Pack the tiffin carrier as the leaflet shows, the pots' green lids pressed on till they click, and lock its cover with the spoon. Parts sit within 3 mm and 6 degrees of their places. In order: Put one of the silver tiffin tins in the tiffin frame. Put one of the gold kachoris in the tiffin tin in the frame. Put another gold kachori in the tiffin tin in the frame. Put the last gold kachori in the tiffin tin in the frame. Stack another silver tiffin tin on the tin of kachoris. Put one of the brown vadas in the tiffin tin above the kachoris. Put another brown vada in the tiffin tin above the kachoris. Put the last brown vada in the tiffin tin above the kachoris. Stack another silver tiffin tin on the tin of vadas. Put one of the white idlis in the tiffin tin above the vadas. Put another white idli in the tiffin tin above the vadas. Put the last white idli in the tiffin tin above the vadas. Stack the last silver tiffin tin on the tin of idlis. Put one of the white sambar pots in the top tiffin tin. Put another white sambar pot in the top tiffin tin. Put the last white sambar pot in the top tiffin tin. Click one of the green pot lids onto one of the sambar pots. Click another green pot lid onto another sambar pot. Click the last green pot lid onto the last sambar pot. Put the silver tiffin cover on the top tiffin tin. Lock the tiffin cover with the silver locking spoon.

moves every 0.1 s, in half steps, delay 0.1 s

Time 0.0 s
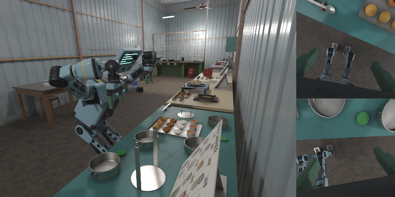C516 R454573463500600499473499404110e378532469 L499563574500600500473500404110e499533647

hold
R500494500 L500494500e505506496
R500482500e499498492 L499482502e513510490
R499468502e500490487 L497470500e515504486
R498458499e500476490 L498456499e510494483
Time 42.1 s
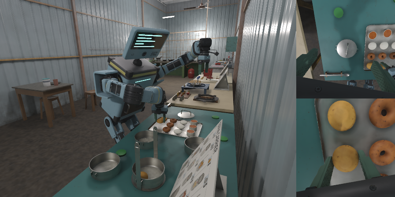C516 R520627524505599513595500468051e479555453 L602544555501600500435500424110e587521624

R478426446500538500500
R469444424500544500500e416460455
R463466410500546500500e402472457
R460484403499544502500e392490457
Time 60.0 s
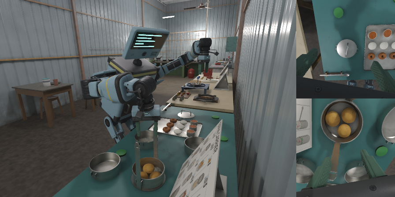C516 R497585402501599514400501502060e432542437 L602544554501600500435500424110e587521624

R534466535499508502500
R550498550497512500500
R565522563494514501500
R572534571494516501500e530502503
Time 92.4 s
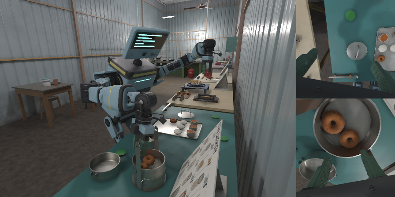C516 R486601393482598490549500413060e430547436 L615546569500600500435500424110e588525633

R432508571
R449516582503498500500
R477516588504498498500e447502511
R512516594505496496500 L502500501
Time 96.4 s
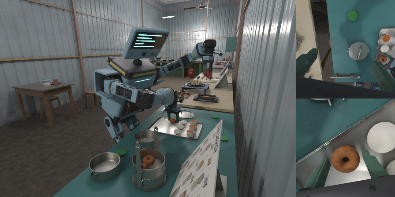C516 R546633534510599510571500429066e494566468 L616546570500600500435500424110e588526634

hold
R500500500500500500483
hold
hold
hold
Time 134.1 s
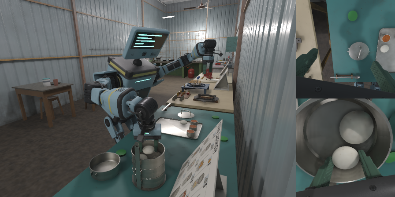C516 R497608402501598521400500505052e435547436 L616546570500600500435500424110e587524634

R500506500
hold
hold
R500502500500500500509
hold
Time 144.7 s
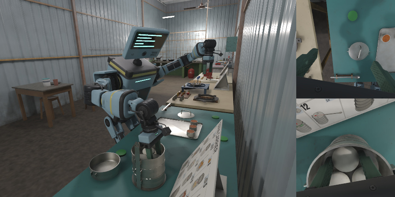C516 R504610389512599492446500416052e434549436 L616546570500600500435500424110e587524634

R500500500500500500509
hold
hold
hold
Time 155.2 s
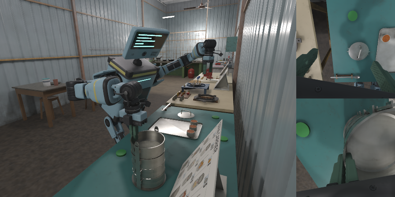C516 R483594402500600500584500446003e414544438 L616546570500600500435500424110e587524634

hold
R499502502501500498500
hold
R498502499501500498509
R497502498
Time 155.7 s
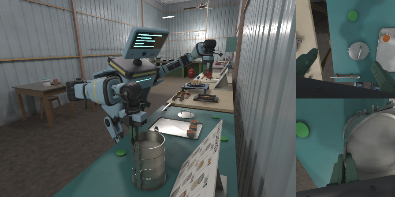C516 R482594402500600499584499446003e414544438 L616546570500600500435500424110e587524634

hold
R500502497
R503502500
R504502505
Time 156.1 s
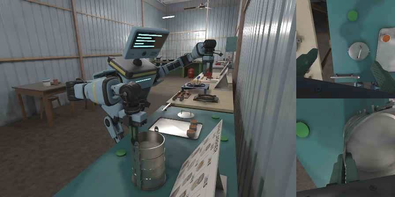C516 R482594402501600500584499446004e414544438 L616546570500600500435500424110e587524634

R506502509500500500509
R503502510
R501502506
R498502499
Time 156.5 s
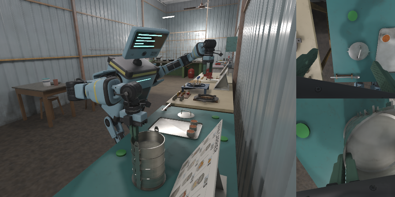C516 R483594403500600500584500446004e414544438 L616546570500600500435500424110e587524634

R498502493500500500500
hold
hold
hold
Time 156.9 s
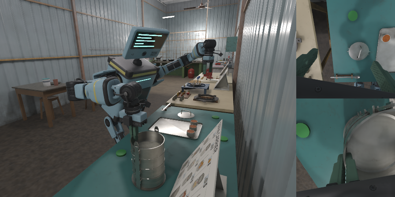C516 R482594403500600500584500446004e414544438 L616546570500600500435500424110e587524634

R500500500
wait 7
R500500500500500500540
R500500500500500500540
R500500500500500500540
R500500500500500500537
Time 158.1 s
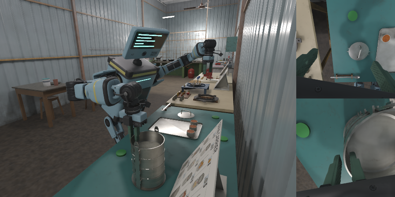C516 R482594403500600500584500446025e414544438 L616546570500600500435500424110e587524634

hold
hold
R500496500
R501476498
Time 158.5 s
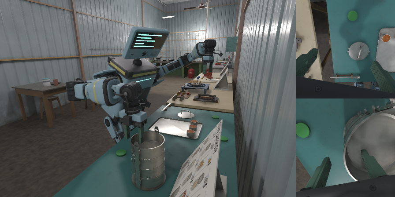C516 R482594403500600500584500446062e414544438 L616546570500600500435500424110e587524634

R501452498
R506430505500498500500
R514420515500496500500
R530436530500492500500
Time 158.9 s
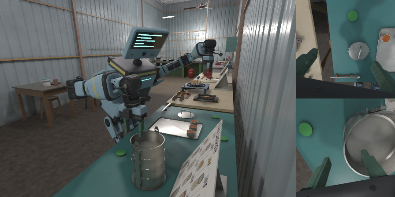C516 R483585403500600500584500446062e415542438 L616546570500600500435500424110e587524634

R545462543499488502500e533476500
R560490557499484502500e536484499
R570510567500480500500e538492499
R572526571500480500500
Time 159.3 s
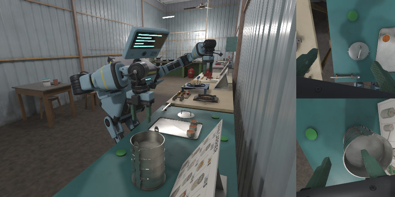C516 R493575412500600499589500454062e422537438 L616546570500600500435500424110e587524634

R571532568500482500500
R571534568500482500500
R571534568501480498500e556502505
R571532568501480498500
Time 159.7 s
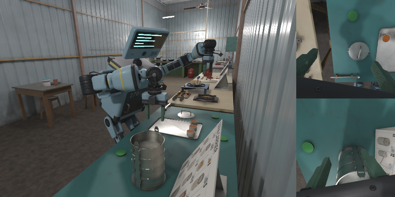C516 R509582427500600499594500467062e433538437 L616546570500600500435500424110e587524634

R570532567500480500500
R570534567500482500500
R571534568500482500500e571508515
R571532568500480500500e574504521
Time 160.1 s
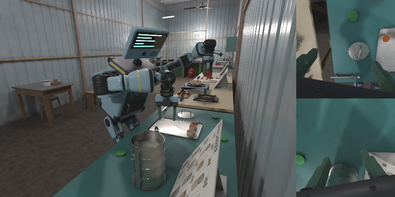C516 R524589442500600500598500482062e447539439 L616546570500600500435500424110e587524634

R571532568500480500500e574506525
R570534567501482498500
R571532568501482498500
R570534567500480500500
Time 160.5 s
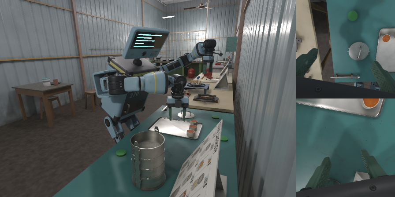C516 R540596457500600500600500496062e464541444 L616546570500600500435500424110e587524634

R570536567498480499500e577514545
R568542566498480499500
R565552561500480500500
R555564551501482498500
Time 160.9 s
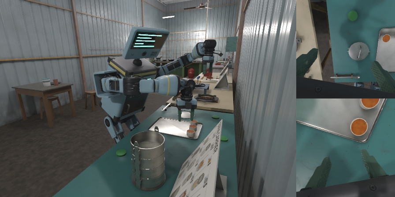C516 R556605472500600499599500511062e481545454 L616546570500600500435500424110e587524634

R541572538501482498500
R523564522500486497500
R510546510498492499500e510518513
R503522500
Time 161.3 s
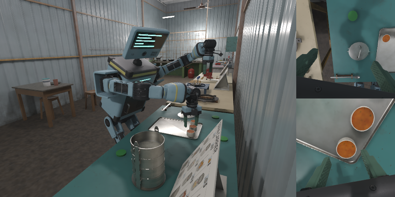C516 R565619481500600500597500524062e490554462 L616546570500600500435500424110e587524634

R500506500
hold
R500500500
R501504498
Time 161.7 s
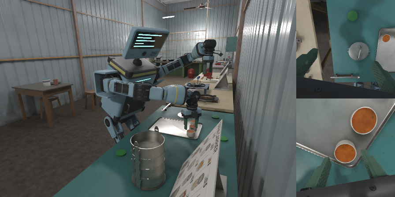C516 R565622481500600500597500525062e491555463 L616546570500600500435500424110e587524634

R500522497
R500538497
R500542497
R500536500
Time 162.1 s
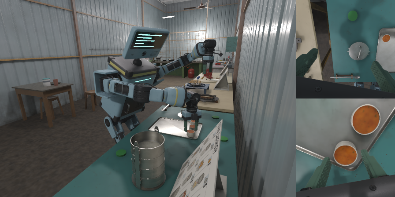C516 R565627481500600500597500525062e491557464 L616546570500600500435500424110e587524634

R500520500
hold
hold
R500500500502502501478
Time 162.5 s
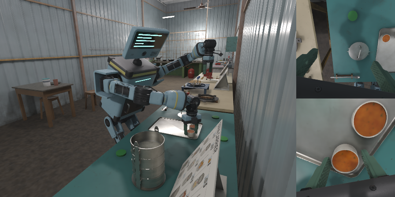C516 R565632481500600500597500525062e491560464 L616546570500600500435500424110e587524634

hold
R500500500500500500500
hold
R500496500
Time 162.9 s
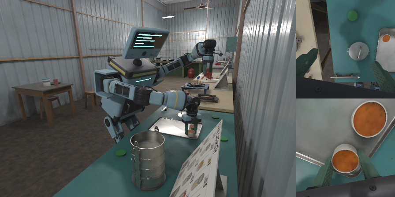C516 R565632481500600500597500525049e491560464 L616546570500600500435500424110e587524634

R500478500
R498454499500502500500
R495430496500504500500e491458488
R490414490500504500500e485446484
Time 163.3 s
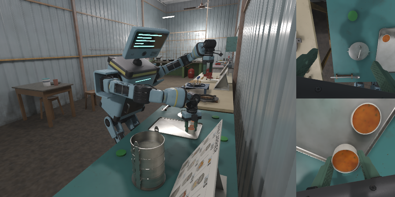C516 R565625480500600500597500524049e491558463 L616546570500600500435500424110e587524634

R481406478500506500500
R469410464502506501500
R455422449502506501500
R447436438500508500500
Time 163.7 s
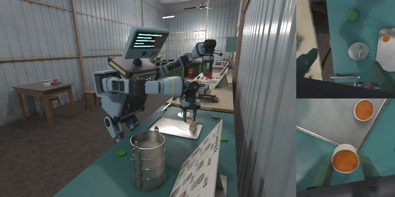C516 R560605474500600500598500520049e486547458 L616546570500600500435500424110e587524634

R440448430500508500500e439468457
R437458428502506501500e431474459
R435464424500506503500e430482463
R435466424499508502500e432488467
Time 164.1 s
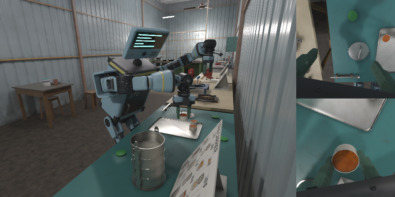C516 R546594459500600500599500514049e472541448 L616546570500600500435500424110e587524634

R436464425500508500500e432486471
R435468424502508501500e434490475
R436464422500506500500e433488480
R435466424500506500500e436490482
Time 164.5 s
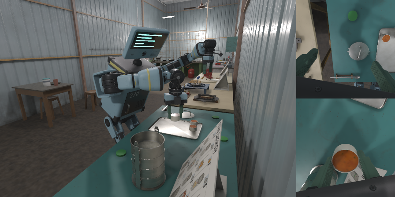C516 R532587442500600501600500508049e456538442 L616546570500600500435500424110e587524634

R435466424500508500500
R435468424499508502500
R436464422499506502500
R436466422500506500500
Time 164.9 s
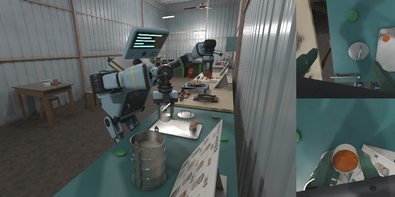C516 R517579425500600500600500503049e443536439 L616546570500600500435500424110e587524634

R436470422500508500500e460492497
R438478426500508500500e466488499
R446492435500506500500
R455510447499506502500
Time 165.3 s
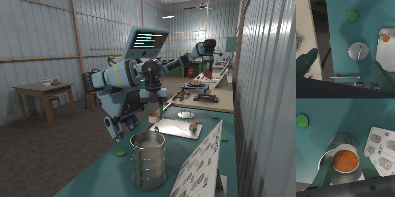C516 R503574409500600501600500498049e434535438 L616546570500600500435500424110e587524634

R469524464
R483538480
R493540492
R498534499
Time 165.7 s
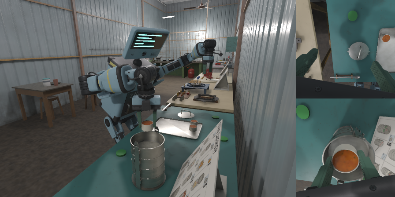C516 R497580402500600500600500496049e430538437 L616546570500600500435500424110e587524634

R500520500
hold
hold
R502502501
R503518502
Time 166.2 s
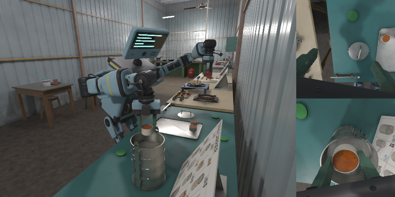C516 R497583402500600500600500496049e429540437 L616546570500600500435500424110e587524634

R503536502
R502548501
R502550501e490514500
R500544500
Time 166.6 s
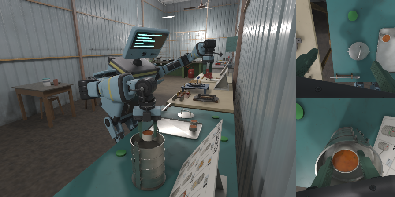C516 R497591402500600500600500496049e429543437 L616546570500600500435500424110e587524634

R500530500
R500516500
R500506500
hold
